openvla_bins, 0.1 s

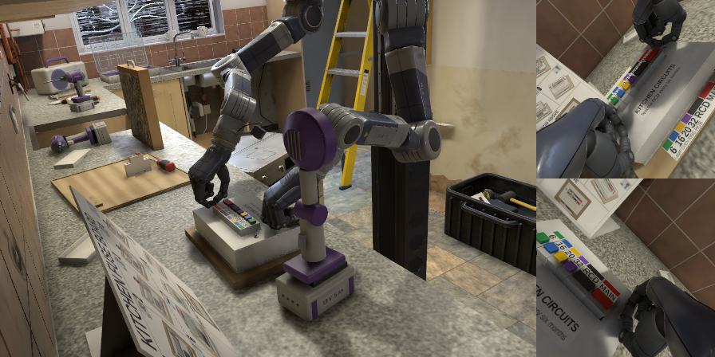R -124 64 1025, 10 92 37, -75 32 -58, 0, tips 15 41 104, 20 53 107, 7 45 70, -10 41 62, -22 41 56. L 37 106 890, 10 92 37, 98 -15 12, 0, tips 18 -40 104, 19 -53 104, 7 -44 69, -10 -41 62, -21 -40 56. Base. Camera 1402, -10 -92 -37

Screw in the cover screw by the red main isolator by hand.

128 128 128 128 128 128 0 128 126 129 128 132 129 128 128 128 128 128 128 128 128 128 128 128 128 128 128 128 0 128 128 128 128 128 128 128 128 128 128 128 128 128 128 128 128 128 128
